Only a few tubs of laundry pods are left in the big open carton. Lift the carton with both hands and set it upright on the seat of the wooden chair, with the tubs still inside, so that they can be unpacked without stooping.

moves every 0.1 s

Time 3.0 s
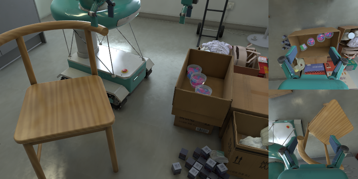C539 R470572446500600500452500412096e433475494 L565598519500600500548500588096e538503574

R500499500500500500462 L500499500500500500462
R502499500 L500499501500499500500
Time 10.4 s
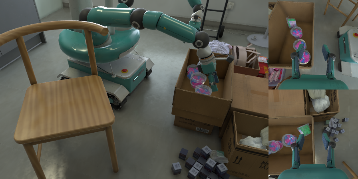C539 R594647446543589484465500406058e506584487 L587646554472562426406500535058e558560622

R500516500e500519500 L500517501e500519500
R500514501e500517500 L499514500e499518500
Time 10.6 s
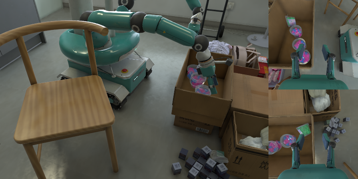C539 R594651446543589484465500406058e506589487 L587650554472562426406500535058e558564622

R499510501e499515500 L499510500e498515500
R499504500 L500505500
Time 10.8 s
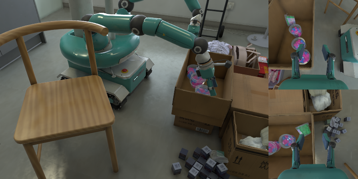C539 R594654446543589484465500406058e505592487 L587653554472562426406500535058e557567622

R500500500
hold
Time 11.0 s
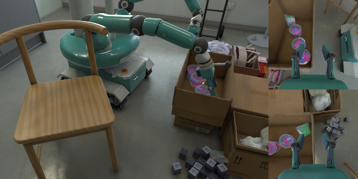C539 R594653446543589484465500406058e505592488 L587653554472562426407500535058e557568622

hold
hold
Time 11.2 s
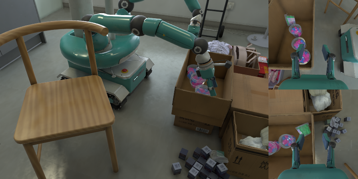C539 R594654446543589484465500406058e506593488 L587653554472562426406500535058e557568622

hold
R500504500 L499503500
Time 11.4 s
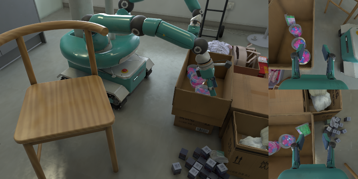C539 R594654446543589484465500406058e506593488 L587653554472562426406500535058e557568622

R500510500 L499509500
R500519500 L500517500
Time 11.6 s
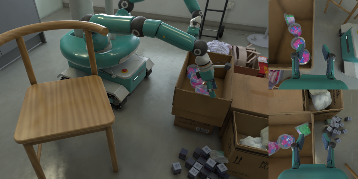C539 R594657446543589484465500406058e506594487 L587656554472562426407500536058e558569622

R500526500 L500523500
R500530501 L500527500
